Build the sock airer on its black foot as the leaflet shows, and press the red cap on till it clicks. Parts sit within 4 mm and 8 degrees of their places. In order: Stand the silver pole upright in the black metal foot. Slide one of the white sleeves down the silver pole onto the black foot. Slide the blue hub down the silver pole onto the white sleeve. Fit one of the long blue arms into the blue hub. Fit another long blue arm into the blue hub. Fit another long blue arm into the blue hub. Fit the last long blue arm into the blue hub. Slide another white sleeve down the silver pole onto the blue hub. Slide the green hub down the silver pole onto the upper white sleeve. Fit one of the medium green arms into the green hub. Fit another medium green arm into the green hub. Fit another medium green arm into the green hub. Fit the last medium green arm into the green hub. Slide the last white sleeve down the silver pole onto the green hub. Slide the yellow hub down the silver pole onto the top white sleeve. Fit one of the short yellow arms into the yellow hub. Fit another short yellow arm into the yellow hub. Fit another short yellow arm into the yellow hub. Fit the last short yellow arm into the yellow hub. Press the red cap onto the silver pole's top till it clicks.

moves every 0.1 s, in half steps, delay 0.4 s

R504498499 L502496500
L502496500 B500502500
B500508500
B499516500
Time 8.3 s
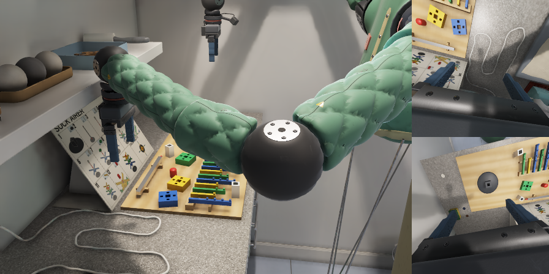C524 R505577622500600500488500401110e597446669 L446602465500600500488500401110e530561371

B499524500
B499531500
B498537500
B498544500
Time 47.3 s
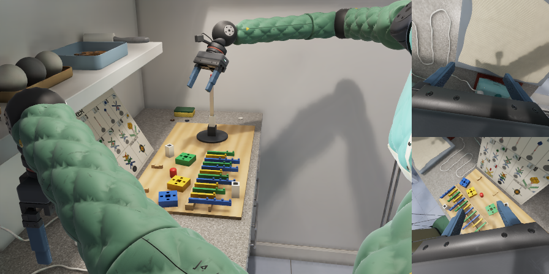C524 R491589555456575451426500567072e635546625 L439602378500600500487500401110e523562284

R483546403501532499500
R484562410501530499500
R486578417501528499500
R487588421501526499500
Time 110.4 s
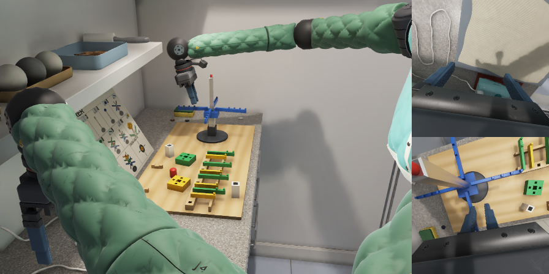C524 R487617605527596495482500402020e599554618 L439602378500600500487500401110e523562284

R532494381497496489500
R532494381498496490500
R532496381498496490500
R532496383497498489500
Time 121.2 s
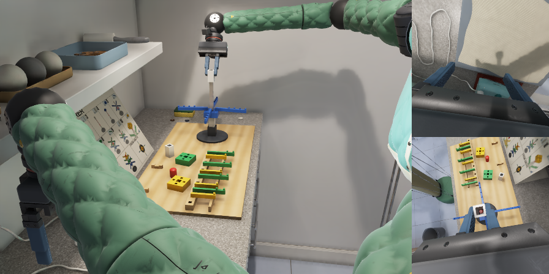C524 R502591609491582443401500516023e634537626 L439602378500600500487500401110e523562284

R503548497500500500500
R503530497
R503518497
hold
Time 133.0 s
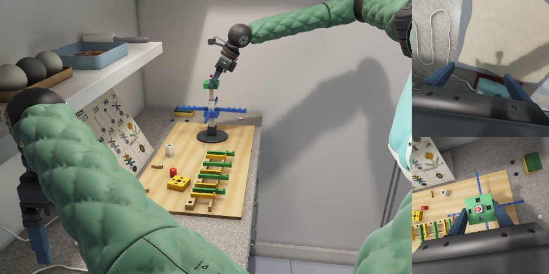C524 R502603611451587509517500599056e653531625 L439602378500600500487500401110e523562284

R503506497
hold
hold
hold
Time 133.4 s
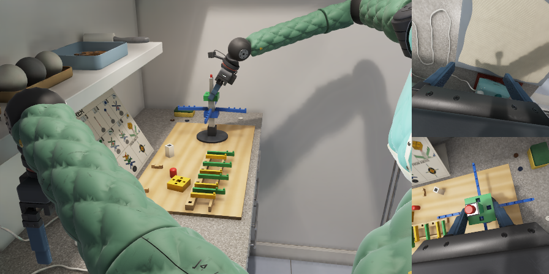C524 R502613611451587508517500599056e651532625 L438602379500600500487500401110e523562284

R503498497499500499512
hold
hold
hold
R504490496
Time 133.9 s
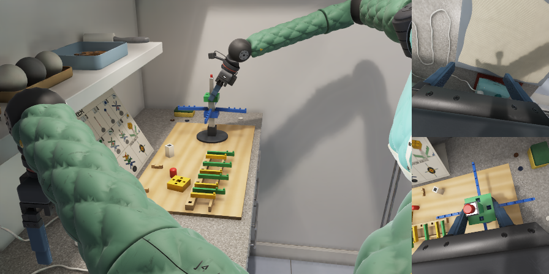C524 R502614611450586509517500599056e651533625 L439602378500600500487500401110e523562284

R507482496
R518476493
R531474488
R542478477500500497500
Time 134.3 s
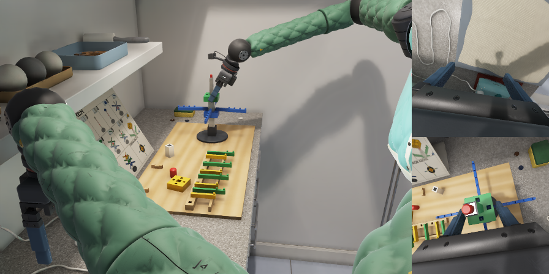C524 R503615611451587508517500599068e651533625 L438602379500600500487500401110e523562284

R549488461499500496500
R549500447499500496460
R547508431498498493460
R540518416498500490460
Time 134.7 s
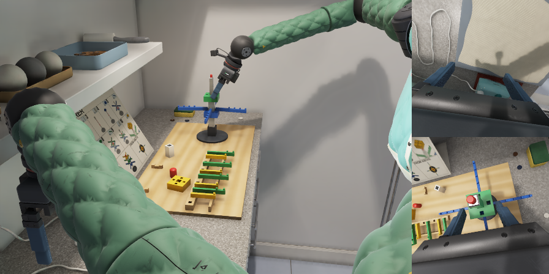C524 R506611610451587508517500599068e655530625 L438602378500600500487500401110e523562284

R527530401498500490463
R511538394498500490500
R494538391498500490500
R484540387497498489500
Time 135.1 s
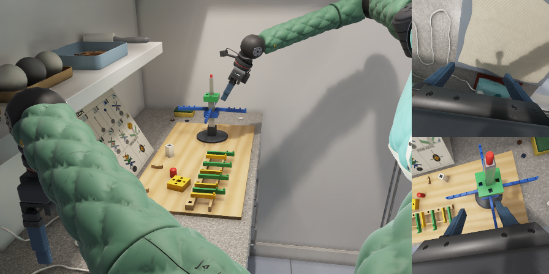C524 R516611599454589507516500599057e660527624 L439602378500600500487500401110e523562284

R478540390497500489500e393558505
R474538389498500490500
R468536389500500492500
R471540400498500490500
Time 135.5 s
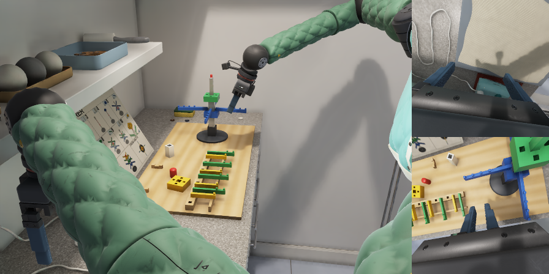C524 R519619577461592506516500599020e650533625 L439602378500600500487500401110e523562284

R477538420498500493500
R482538435499498496500
R488538449499498496500
R492534465
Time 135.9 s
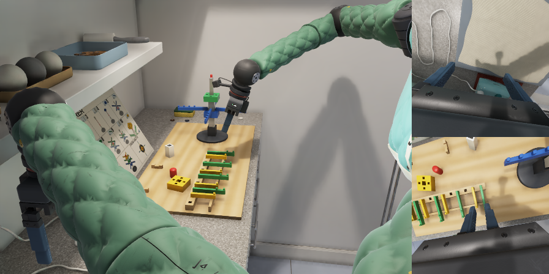C524 R513628554468595505516500599020e628545625 L438602379500600500487500401110e523562284

R497526483
R501516496
hold
hold
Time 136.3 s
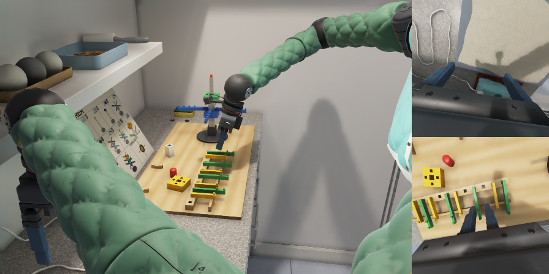C524 R508637539472596504516501599020e613555622 L438602378500600500487500401110e523562284

hold
hold
hold
hold
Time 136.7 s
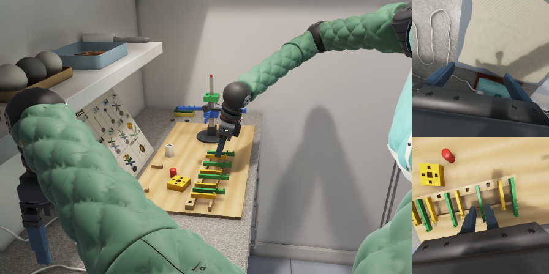C524 R507642537473596504516501599020e611558621 L439602378500600500487500401110e523562284

hold
R497512497e479508493
R493526499501502499500e472512492
R492534500
R490536502
R494528500501500501500
R496520499501500501480
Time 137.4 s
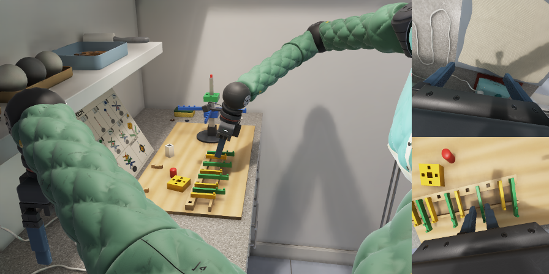C524 R507643537473596504516501599020e610558620 L439602378500600500487500401110e523562284

R499508499
hold
hold
R503494500
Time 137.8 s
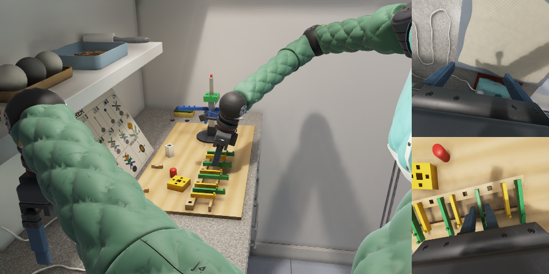C524 R505650538473596505516500599020e607561619 L438602378500600500487500401110e523562284

R501482499
R501466499
R504446504500496500500
R509428511500492500500
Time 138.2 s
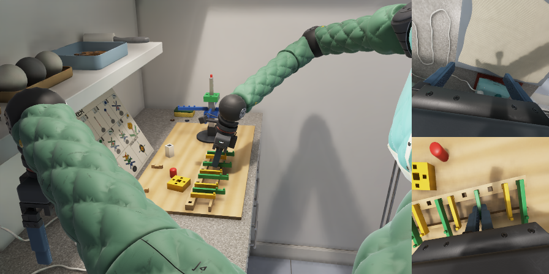C524 R504652538473596505516500599007e607561619 L439602378500600500487500401110e523562284

R513418524500486500500
R519414538500480500500
R525414552500472500500
R531416563500464500500
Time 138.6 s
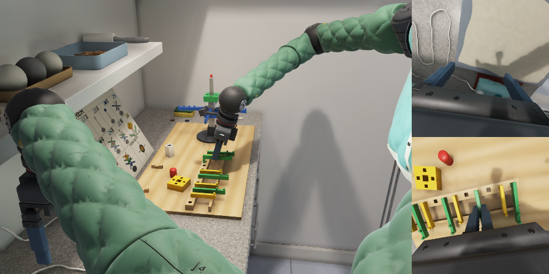C524 R505644539473596504515500599007e608559620 L438602378500600500487500401110e523562284

R532424579500458500500
R533432590500454500500
R529444600500450500500
R523454603500450500500
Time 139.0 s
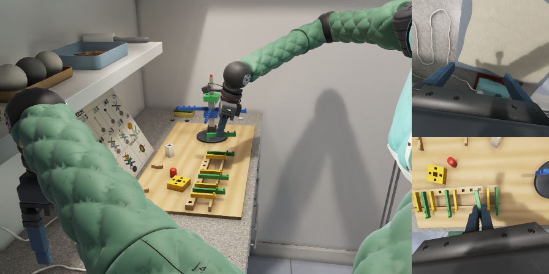C524 R509626548473596500497500600007e620549624 L439602378500600500487500401110e523562284

R519460610500450500500
R513466610500450500500
R510470616500450500500
R508470619500452500500
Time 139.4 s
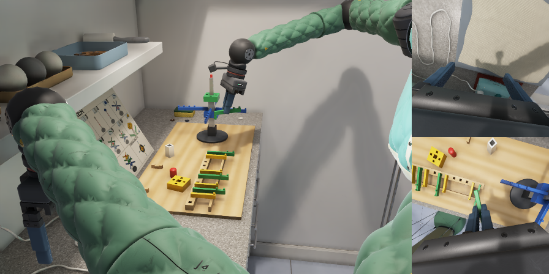C524 R515613568474596490462500593007e640537626 L439602378500600500487500401110e523562284

R505468619501450501500
R501468617503450500500
R486470612503450500500
R473478597503452500500
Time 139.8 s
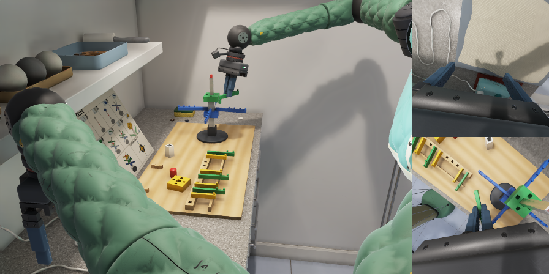C524 R517606594480596480432501573007e652532625 L439602378500600500487500401110e523562284

R467486574501458501500
R471494556500466500500
R471504536503472500500e431520503
R468512519503478500500
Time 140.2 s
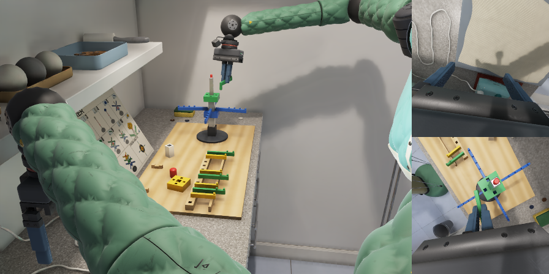C524 R515600619488596475410500543007e650532625 L439602378500600500487500401110e523562284

R477512506503488500500
R493518496
hold
R503500494
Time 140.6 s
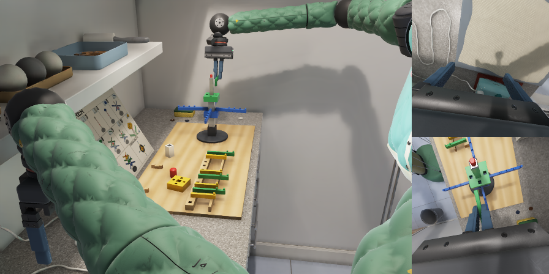C524 R508600631495596473402500520007e639536626 L438602379500600500487500401110e523562284

R503496497
hold
hold
hold
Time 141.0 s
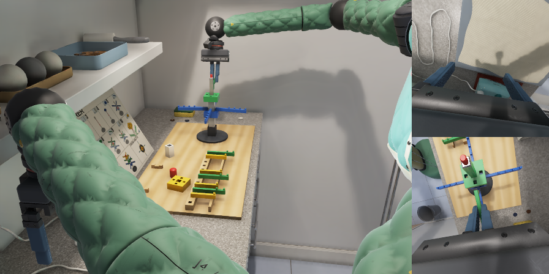C524 R506604631496596473401500517007e634537626 L439602378500600500487500401110e523561284

hold
hold
hold
hold
hold
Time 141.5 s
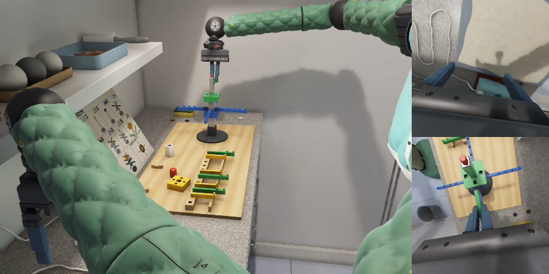C524 R506604631496596473401500517007e634537626 L438602378500600500487500401110e523561284

hold
R501496496
R501496490
R501496487
R503496486
R501496484
R500496486499498501500
R501498487
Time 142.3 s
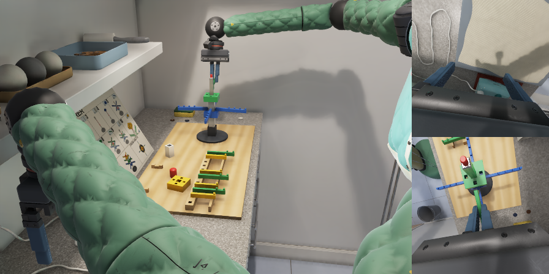C524 R506604630496596473401500517007e634537626 L439602378500600500487500401110e523561284

R501498487500500500500
R501498487
R501496487
R503498489
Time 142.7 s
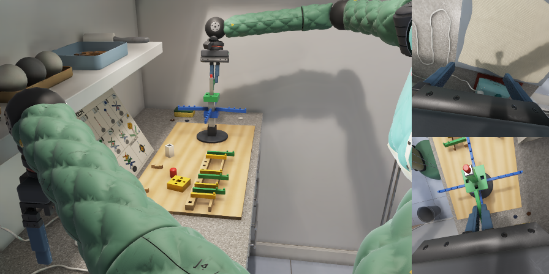C524 R505604628495596473401500516007e634538626 L439602378500600500487500401110e523561284

R503502491
R503506494
R501508496
R500508497
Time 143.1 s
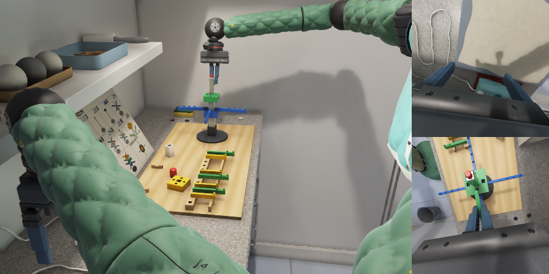C524 R505604626495596473401500516007e634538626 L439602378500600500487500401110e523561284

R501508499
R503506497
R503506497
R503506497
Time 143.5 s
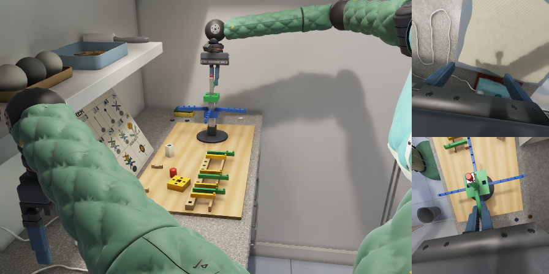C524 R505606625496596473401500516007e634538626 L439602378500600500487500401110e523561284

R501506499
R501504499
hold
hold
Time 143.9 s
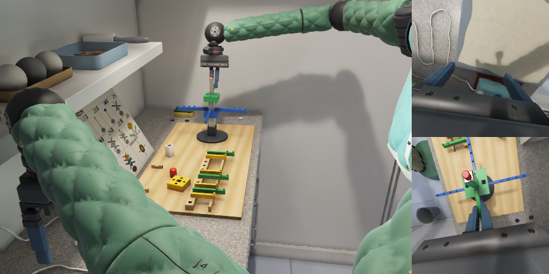C524 R505608625495596473401500516007e634538626 L439602378500600500487500401110e523561284

hold
R503496497501500501513
hold
hold
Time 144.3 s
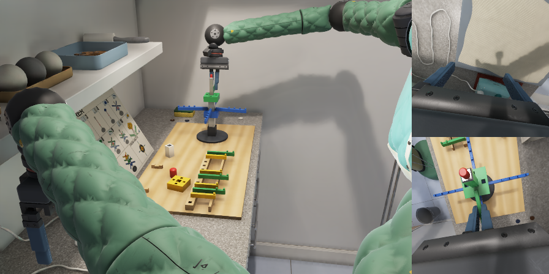C524 R505610625496596473401500516007e633539626 L439602378500600500487500401110e523561284

hold
R501488499
R503476500
R507468493500504500500
R517466480500512500500
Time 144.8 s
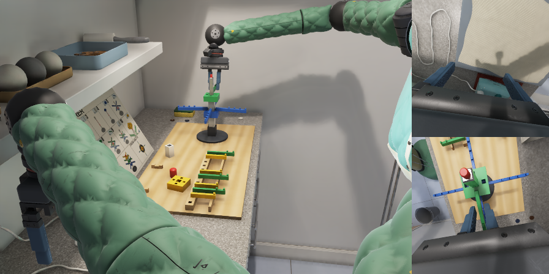C524 R505610625495596473401499516020e634539626 L439602378500600500487500401110e523561284

R526472467500520500500
R533480454500528500500
R537490436500538500500
R542494416500548500500
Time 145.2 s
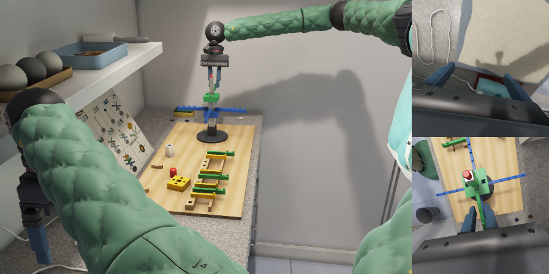C524 R505607625495596473402499518020e635538626 L438602379500600500487500401110e523561284

R539498402499554499500
R535500392499560499500
R524504389500562500500
R511510391500564500500
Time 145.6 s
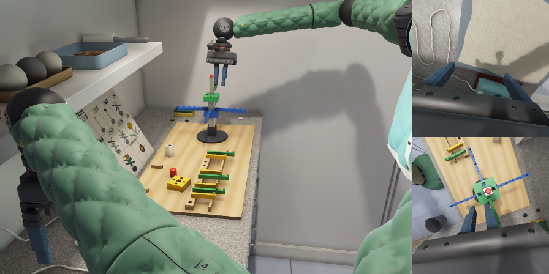C524 R512603615489596475407499538020e645534626 L439602378500600500487500401110e523561284

R498522398499562501500
R489538405499562501500
R483556417499562499500
R479574424499560499500
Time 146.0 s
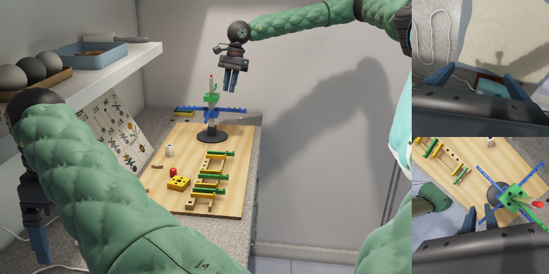C524 R519604593480596482432499573020e653530625 L439602378500600500487500401110e523561284

R479584435500554500500e411548500
R481586448500546500500
R482580461500536500500
R491574469500528500500
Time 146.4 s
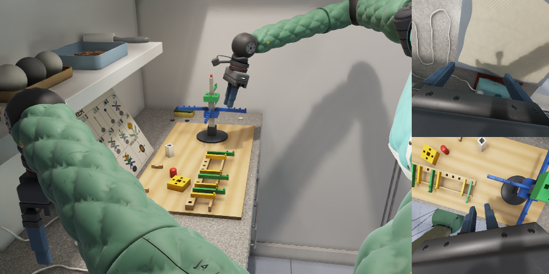C524 R517613573474596493473500596020e645535626 L439602378500600500487500401110e523562284

R497558477501518501500
R500534489501508501500
R501516496
R501504499
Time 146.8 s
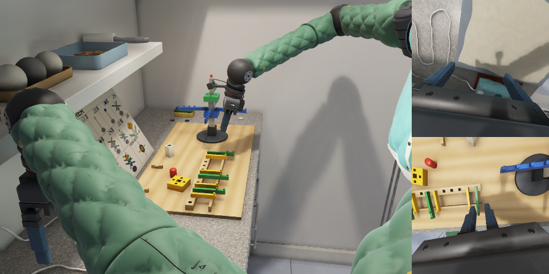C524 R512631562474596502507500600020e630544625 L438602379500600500487500401110e523562284

hold
hold
hold
hold
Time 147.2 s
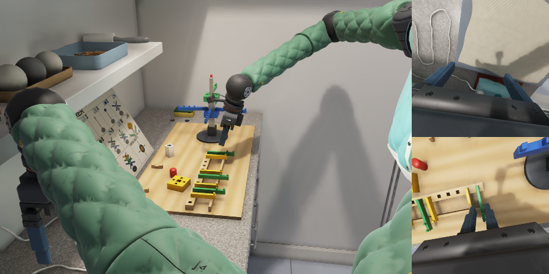C524 R511641559473596505516499599020e625549624 L439602378500600500487500401110e523562284

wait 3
R499510499
R493526499499502501500
R490534499
R492534500
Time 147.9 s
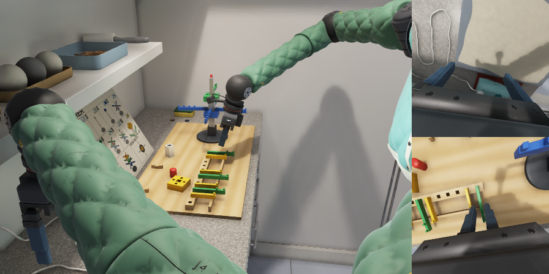C524 R511641559473596505515500599020e625549624 L439602378500600500487500401110e523562284

R493528499
R497522497500500500480
R500510497
hold
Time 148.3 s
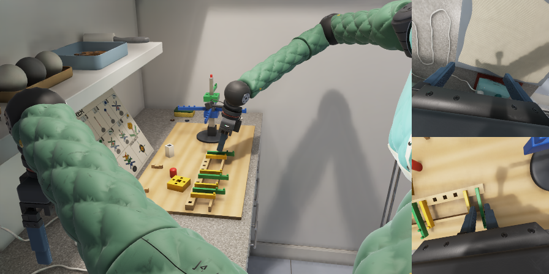C524 R509646559473596504516500599020e623551624 L439602378500600500487500401110e523562284

hold
hold
hold
R501494499
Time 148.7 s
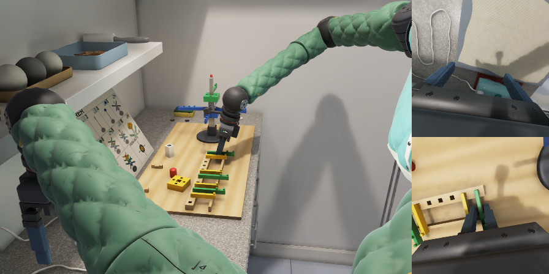C524 R508652559473596504516501599008e621553623 L439602378500600500487500401110e523562284

R501484499
R503470500
R504452501
R506436506
R509424517
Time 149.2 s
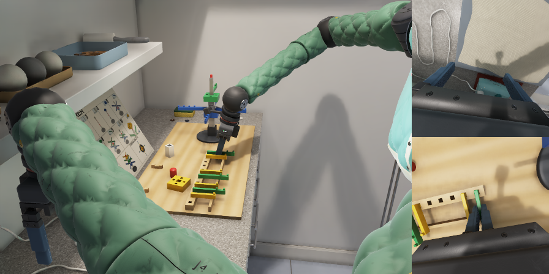C524 R508651559473596504516501599007e621553623 L439602378500600500487500401110e523562284

R513420532
R516420544
R522420555
R527422567
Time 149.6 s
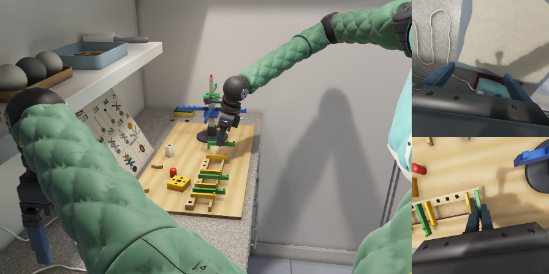C524 R509641560473596504516500599007e624550624 L439602378500600500487500401110e523562284

R530422579
R531420583
R533422581
R531426583
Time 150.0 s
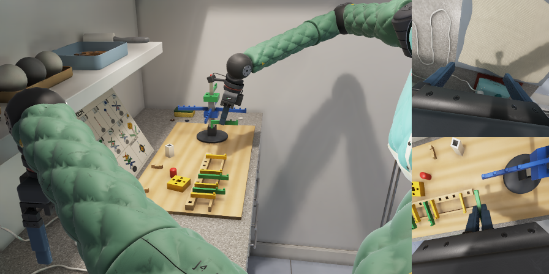C524 R512624571473596504516500599007e635541626 L439602379500600500487500401110e523562284

R528436577
R522454569e528492497
R515478553e511504500
R511496544
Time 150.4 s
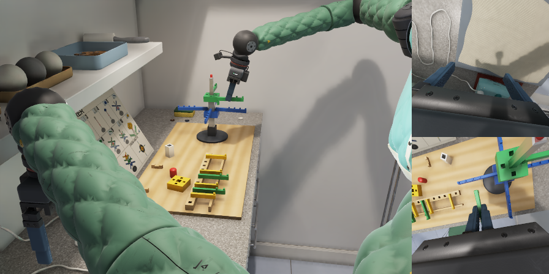C524 R518609587473596504516501599007e651532625 L439602378500600500487500401110e523562284

R506506531
R503514517
R501514504
R500508497
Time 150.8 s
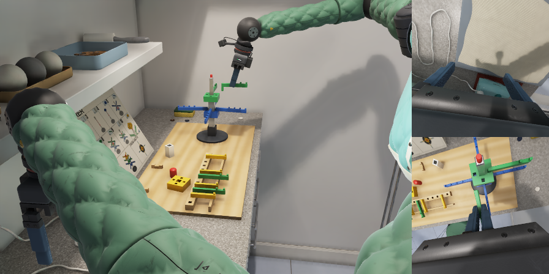C524 R523600603473596504516501599007e661528624 L439602378500600500487500401110e523562284

hold
hold
hold
hold
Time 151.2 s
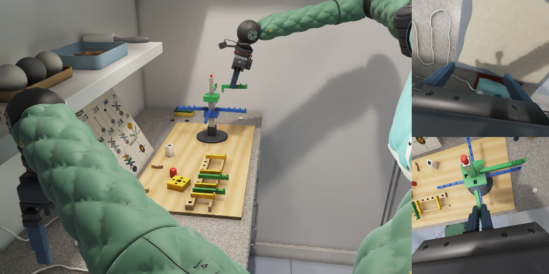C524 R523603608473596504516500599007e662528624 L438602379500600500487500401110e523562284

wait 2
R500496497
R496496499
R492496500
R492498500
R492498500
R492496500
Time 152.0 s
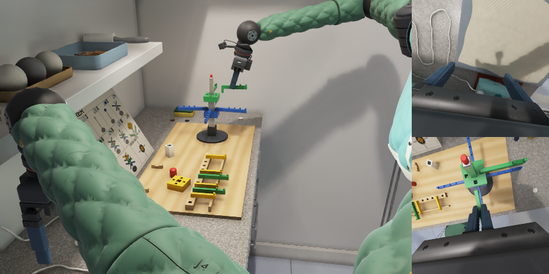C524 R523604608473596504516501599007e661528624 L439602378500600500487500401110e523562284

R492496500
R491496497
R491496497
R492496500
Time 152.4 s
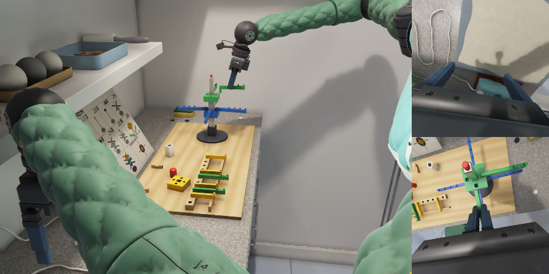C524 R520604608473596504516501599007e659529624 L438602378500600500487500401110e523562284

R494500500
R499504499
R500506497
R500506497
